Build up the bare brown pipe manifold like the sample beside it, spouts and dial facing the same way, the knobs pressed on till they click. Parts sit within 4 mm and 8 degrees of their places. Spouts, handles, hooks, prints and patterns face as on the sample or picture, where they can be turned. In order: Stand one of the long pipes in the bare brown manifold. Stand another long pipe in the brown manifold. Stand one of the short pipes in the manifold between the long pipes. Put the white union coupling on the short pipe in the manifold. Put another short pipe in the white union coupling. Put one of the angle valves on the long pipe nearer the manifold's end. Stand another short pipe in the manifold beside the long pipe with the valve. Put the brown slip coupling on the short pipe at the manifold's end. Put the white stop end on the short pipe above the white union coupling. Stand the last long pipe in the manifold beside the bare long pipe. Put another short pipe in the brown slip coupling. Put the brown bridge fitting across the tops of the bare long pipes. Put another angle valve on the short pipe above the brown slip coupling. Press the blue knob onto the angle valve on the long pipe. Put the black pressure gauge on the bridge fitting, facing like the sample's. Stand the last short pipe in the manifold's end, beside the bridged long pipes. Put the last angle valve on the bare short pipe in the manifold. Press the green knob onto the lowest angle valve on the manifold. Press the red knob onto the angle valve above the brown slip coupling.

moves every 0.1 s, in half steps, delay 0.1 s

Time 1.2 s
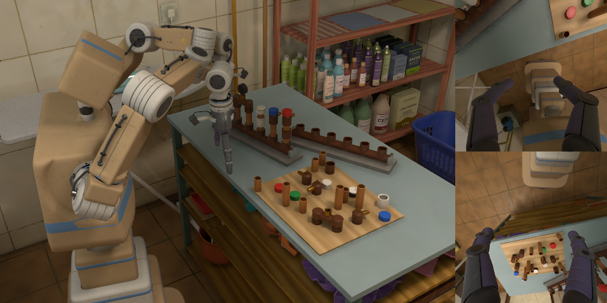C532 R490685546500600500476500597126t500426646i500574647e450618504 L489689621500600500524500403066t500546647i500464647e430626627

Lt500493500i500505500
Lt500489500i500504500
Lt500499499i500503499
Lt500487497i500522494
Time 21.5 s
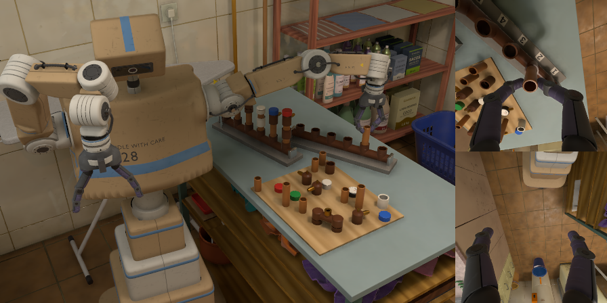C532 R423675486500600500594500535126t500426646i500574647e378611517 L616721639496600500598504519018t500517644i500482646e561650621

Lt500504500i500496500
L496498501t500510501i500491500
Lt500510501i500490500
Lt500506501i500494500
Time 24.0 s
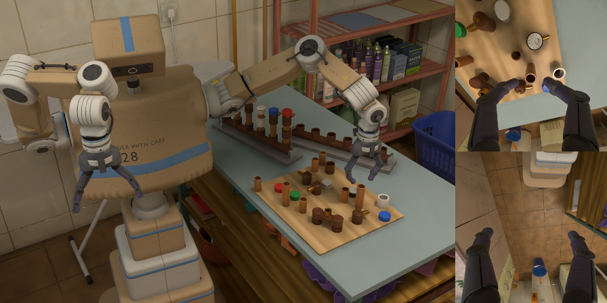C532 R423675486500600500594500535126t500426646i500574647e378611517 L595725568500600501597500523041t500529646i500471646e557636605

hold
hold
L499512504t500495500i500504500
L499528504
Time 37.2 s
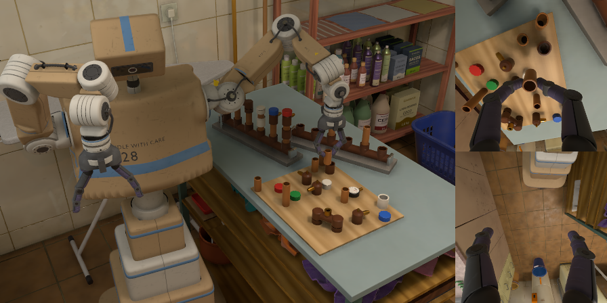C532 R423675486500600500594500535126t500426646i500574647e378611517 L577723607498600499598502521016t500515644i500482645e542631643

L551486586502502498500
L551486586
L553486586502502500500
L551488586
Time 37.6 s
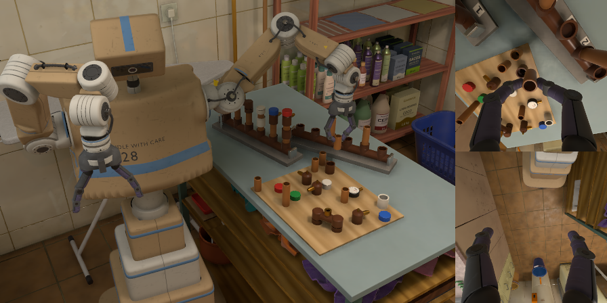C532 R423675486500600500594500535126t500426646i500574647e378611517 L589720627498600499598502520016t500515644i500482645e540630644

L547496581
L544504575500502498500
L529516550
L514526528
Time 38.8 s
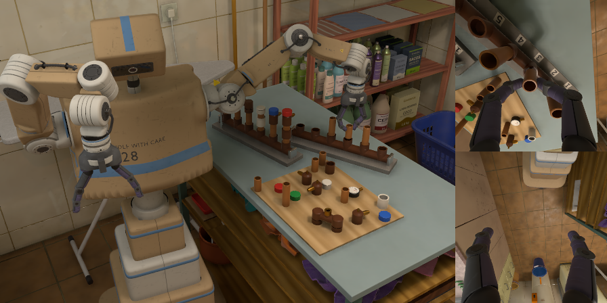C532 R423675486500600500594500535126t500426646i500574647e378611517 L603724648497600499598503519016t500515644i500482645e549637639

L498522500
L498526500
L498528502
L498526502
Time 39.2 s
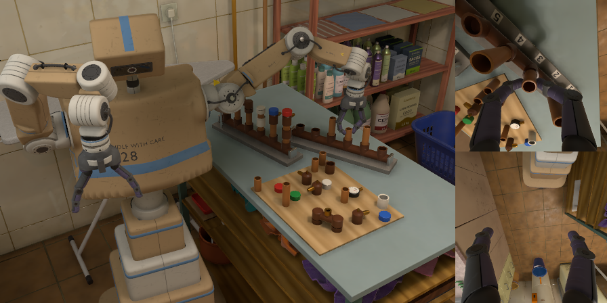C532 R423675486500600500594500535126t500426646i500574647e378611517 L602728648497600499598503519016t500514643i500481645e550640639

L500524502
L500522500
hold
L498516500
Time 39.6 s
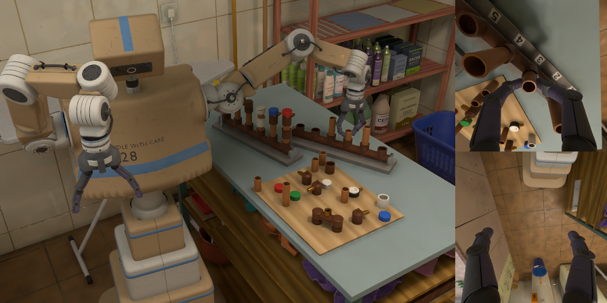C532 R423675486500600500594500535126t500426646i500574647e378611517 L603730648497600499598503519016t500514643i500481645e551642639

hold
L498518500
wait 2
L498496502
L498494500
L498498500500500500500
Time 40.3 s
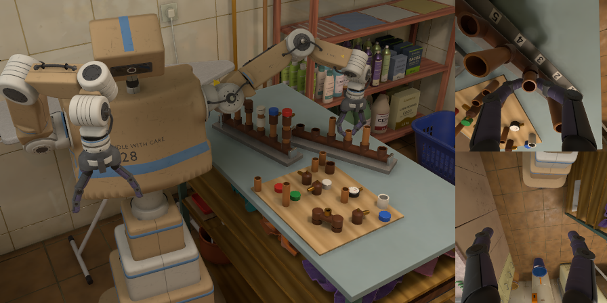C532 R424675486500600500594500535126t500426646i500574647e378611517 L603730648496600499598504519016t500514643i500481645e551641639

L496496499
hold
hold
Lt500470483i500546470
Lt500489495i500519493
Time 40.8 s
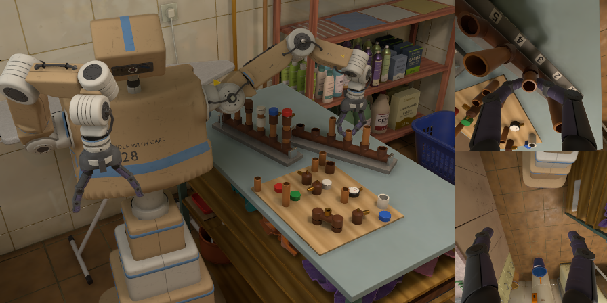C532 R423675486500600500594500535126t500426646i500574647e378611517 L602730648496600499598504519017t500515644i500481646e550641639

Lt500501500i500499500
Lt500503500i500497500
Lt500504500i500496500
Lt500515501i500487500
Lt500516502
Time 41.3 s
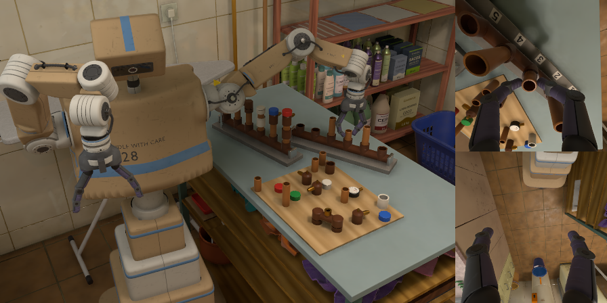C532 R423675486500600500594500535126t500426646i500574647e378611517 L603730648496600499598504518026t500519644i500477646e550641639

Lt500511501i500492500
Lt500504501
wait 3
L498492502
L498472502
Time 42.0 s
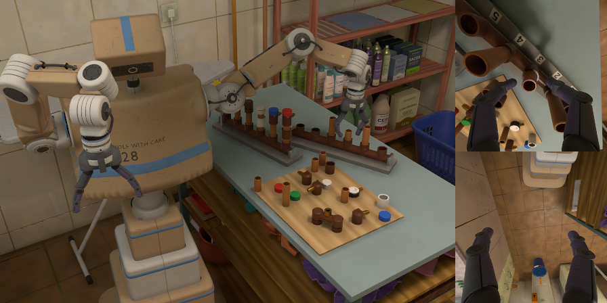C532 R423675486500600500594500535126t500426646i500574647e378611517 L602730648496600499598504519049t500533646i500467646e550641639

L496448499
L497422495
L498408486
L504424454
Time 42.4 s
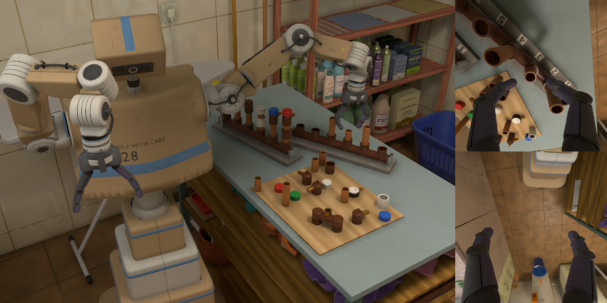C532 R423675486500600500594500535126t500426646i500574647e378611517 L603719648496600500598504519049t500533646i500467646e549635637

L509454422
L511490407500498500500
L512520401
L512534401498498498500
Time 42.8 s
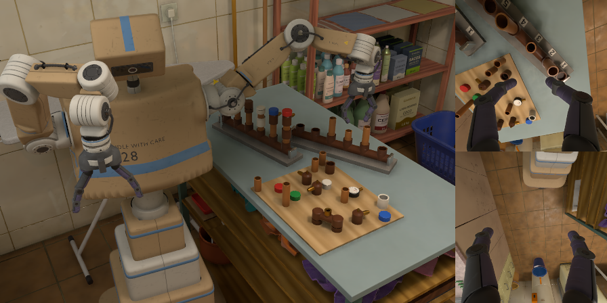C532 R423675486500600500594500535126t500426646i500574647e378611517 L605709632496600500598503519049t500533646i500467646e549629628

L510536400
L509534402498498498500
L512534401498496498500
L511534403
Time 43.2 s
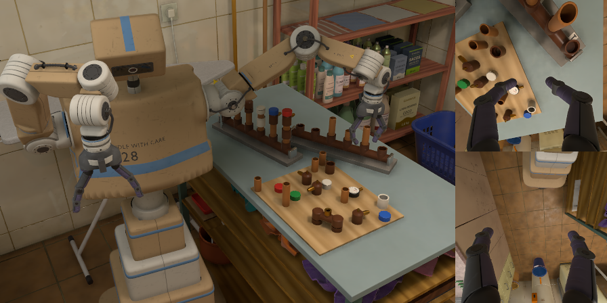C532 R423675486500600500594500535126t500426646i500574647e378611517 L608717610497600500598503520049t500533646i500467646e554633620

L513534403499498496500
L513534403
L511534403
L511536407498498498500
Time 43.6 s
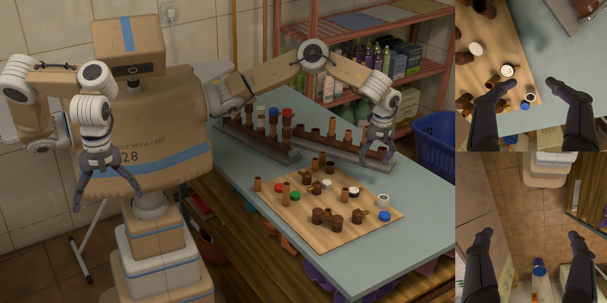C532 R423675486500600500594500535126t500426646i500574647e377611517 L612726588499600501597501522049t500533646i500467646e559639606

L510538417
L506540442
L502534470
L502516488
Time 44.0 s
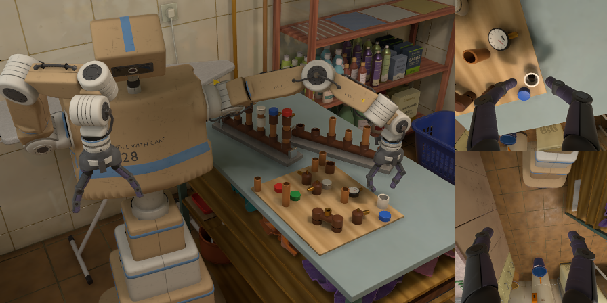C532 R424675486500600500594500535126t500426646i500574647e377611517 L614736570499600501597501523049t500533646i500467646e560648591

L498502498
L498496502498500498500
hold
hold
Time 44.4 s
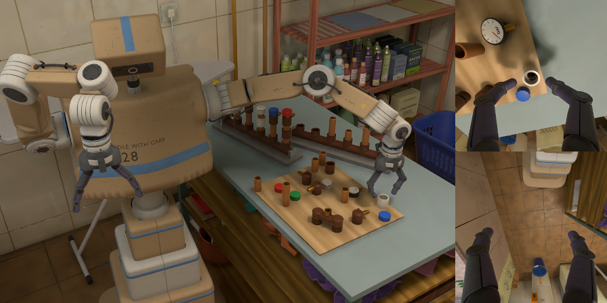C532 R423675486500600500594500535126t500426646i500574647e377611517 L615738568500600500597500523049t500533646i500467646e561650590

L496510501t500495500i500504500
L496524501
L498524502t500495500i500504500
L498518502t500495500i500504500
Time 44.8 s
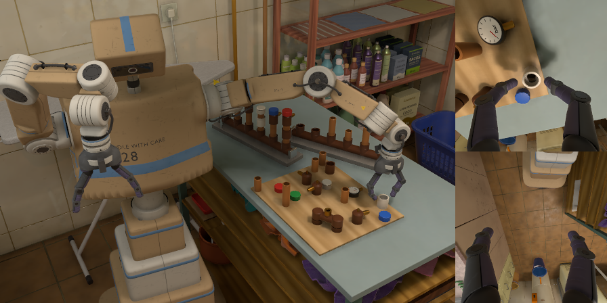C532 R423675486500600500594500535126t500426646i500574647e377611517 L615741568500600500597500523043t500530646i500470646e561652590

L496508501t500495500i500504500
Lt500495500i500504500
L495496503t500495500i500504500
Lt500495500i500504500
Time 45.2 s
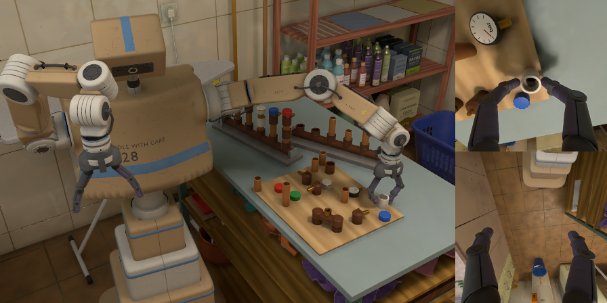C532 R423675486500600500594500535126t500426646i500574647e377611517 L615744568500600500597500523033t500524646i500474646e562653590

Lt500499500i500501500
Lt500492497i500513496
Lt500484493i500525490
Lt500478490i500533485
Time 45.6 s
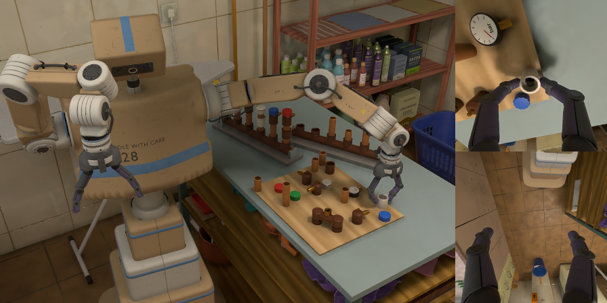C532 R423675486500600500594500535126t500426646i500574647e377611517 L615744568500600500597500523028t500521646i500476646e562653590

Li500532486
hold
hold
Lt500474488i500539481
Lt500473487i500540479
hold
Li500540479
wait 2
L495474505t500462477i500553463
L494450513t500460473i500555458
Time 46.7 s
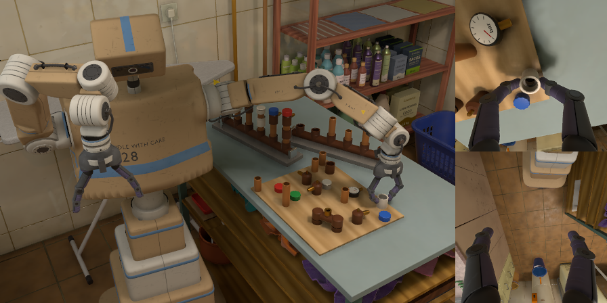C532 R423675486500600500594500535126t500426646i500574647e377611517 L615744568500600500597500523026t500520645i500477645e562653590

L491436535t500459473i500556457
L487434563
L485440583
L483450593500502502500
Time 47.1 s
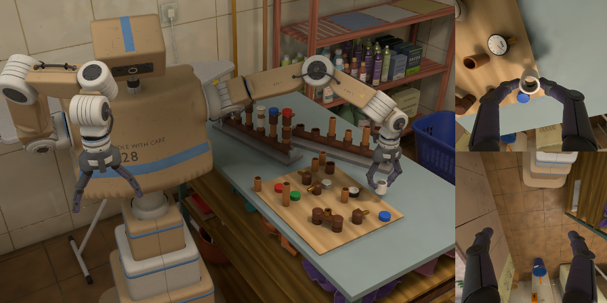C532 R423675486500600500594500535126t500426646i500574647e377611517 L614732576501600500597500523025t500519645i500477645e560644598

L483458597
L482460599
L482458599502502502500
L483458597
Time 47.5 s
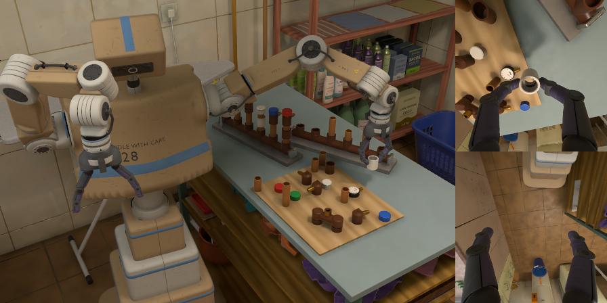C532 R423675486500600500594500535126t500426646i500574647e378611517 L610723596500600498597500522025t500519645i500477645e557637615

L482458599
L480460598502502500500
L483460597
L482458599502502502500
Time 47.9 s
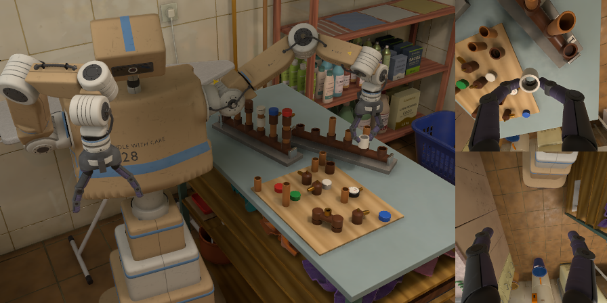C532 R423675486500600500594500535126t500426646i500574647e378611517 L608716615499600498598501521025t500519644i500477645e551632626

L483464597
L485474597502502500500
L486506585
L487538563
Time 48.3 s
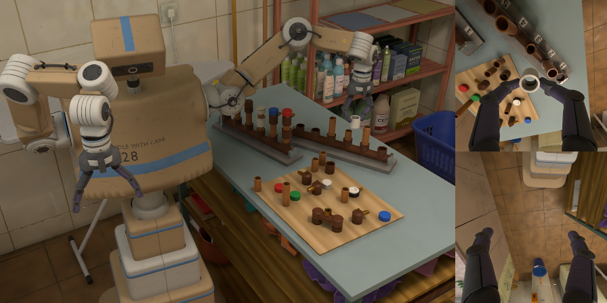C532 R423675486500600500594500535126t500426646i500574647e378611517 L604708639498600499598502520025t500519644i500477645e547629632

L491548537
L496542512
L498522500
hold
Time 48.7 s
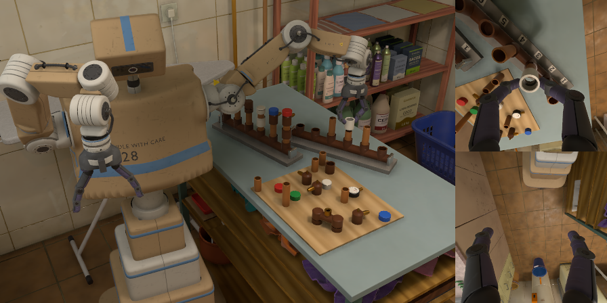C532 R424675486500600500594500535126t500426646i500574647e378611517 L603717648498600499598502519025t500519644i500477645e547634638

hold
hold
hold
L496496501502502500500
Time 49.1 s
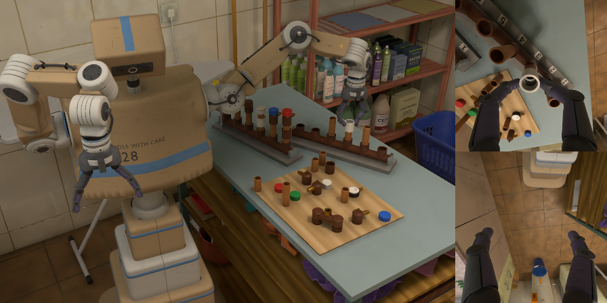C532 R423675486500600500594500535126t500426646i500574647e378611517 L602719648498600499598502519025t500519644i500477645e547634638

L496498501504502501500
L498504502
L498510502
L498512502
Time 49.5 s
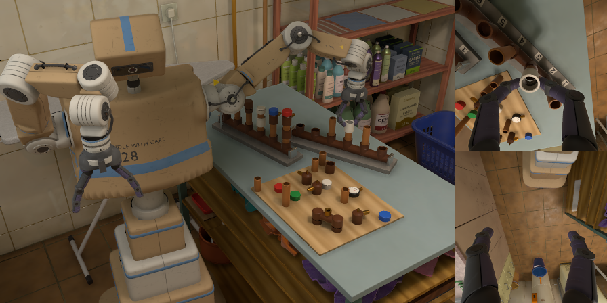C532 R423675486500600500594500535126t500426646i500574647e378611517 L602720648498600501598502519025t500519644i500477645e548634637

L496512501
L496516501
L498520502
L498518500
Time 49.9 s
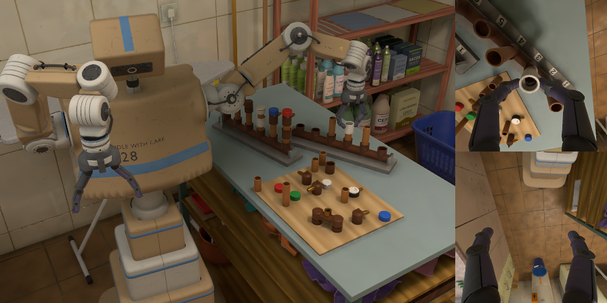C532 R423675486500600500594500535126t500426646i500574647e378611517 L602721648498600501598501519025t500518644i500477645e548635638

hold
hold
L498518502
L498524500
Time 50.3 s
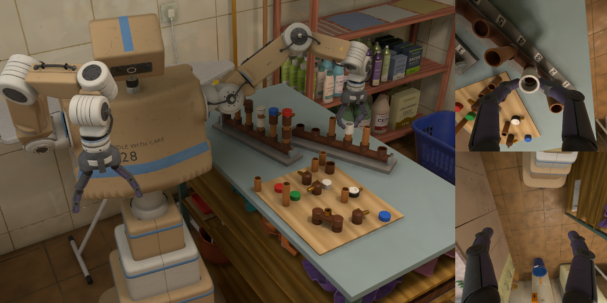C532 R423675486500600500594500535126t500426646i500574647e378611517 L603722648498600501598501519025t500518644i500477645e548636638

L496526499
L498526500
hold
L498516502
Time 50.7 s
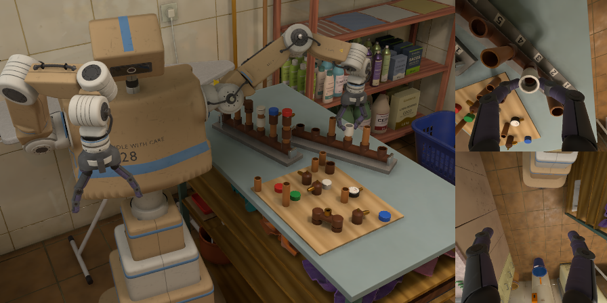C532 R423675486500600500594500535126t500426646i500574647e378611517 L603723648498600501598501519025t500518644i500476645e549637638

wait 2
L496516501
L496520501
L498522500
hold
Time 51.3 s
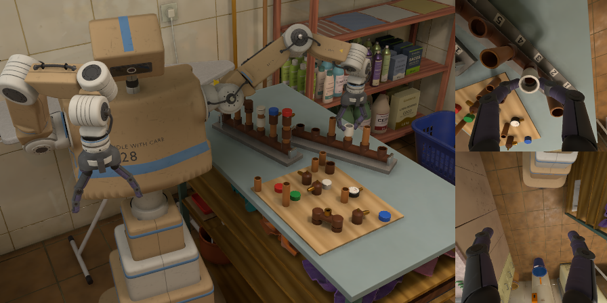C532 R423675486500600500594500535126t500426646i500574647e378611517 L603724648498600501598501519025t500518644i500477645e549637639

hold
L498520502
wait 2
L498498502
L496496499
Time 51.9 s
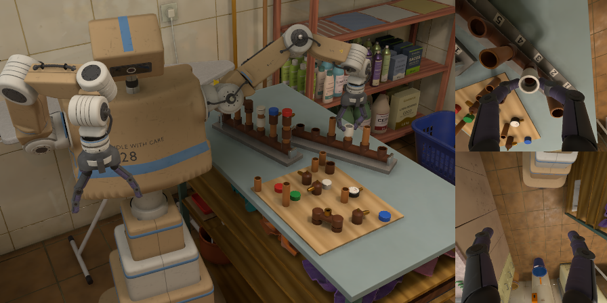C532 R423675486500600500594500535126t500426646i500574647e378611517 L603724648498600501598501519025t500518644i500476645e549637638

hold
L496498499500500500500
hold
hold
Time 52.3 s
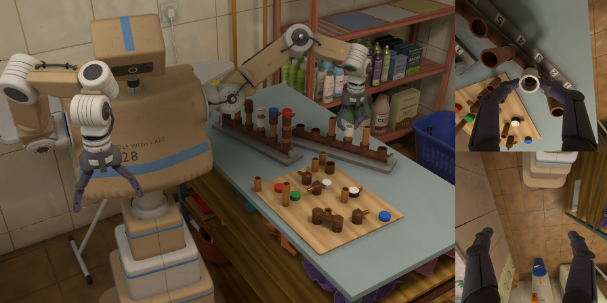C532 R424675486500600500594500535126t500426646i500574647e378611517 L603724648497600501598502519025t500518644i500476645e549637638

Lt500469483i500548472
Lt500488496i500519494
Lt500501500i500499500
Lt500503500i500497500
Lt500504500i500496500
Lt500508500i500495500
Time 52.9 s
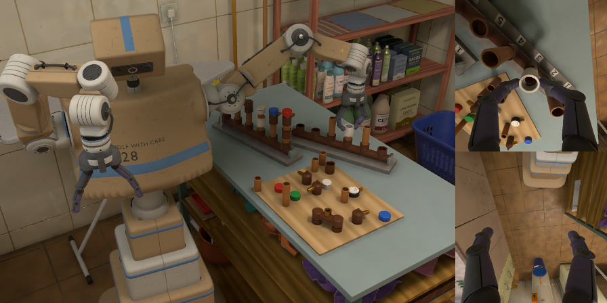C532 R423675486500600500594500535126t500426646i500574647e378611517 L603724648497600501598502519030t500521644i500474646e549637638

Lt500508501
Li500499500
Lt500502501
hold
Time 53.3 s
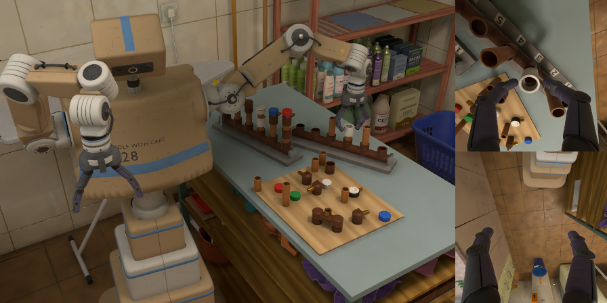C532 R423675486500600500594500535126t500426646i500574647e378611517 L602724648497600501598502519043t500530645i500470646e549637638

L496492501
L496474499
L495456493
L490450468
L482454441
